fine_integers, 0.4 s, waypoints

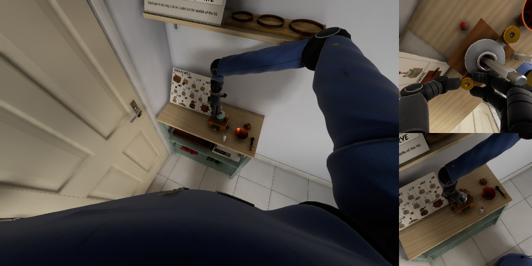R 808 -8 135, -1 0 -100, -95 -33 1, 19, tips 0 -21 158, 15 22 160, -15 20 160. Base. Camera 127 5 929, 51 7 -86, 13 -99 0
80783,-784,13541,25539,-18227,-108,1867,0,-2052,15795,1517,2173,15977,-1517,1957,16011,0,0,0

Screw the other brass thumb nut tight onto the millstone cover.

80868,-1004,13611,18461,-25413,-141,0,0,-941,15241,1517,1325,15579,-1517,1110,15561,0,6,-4
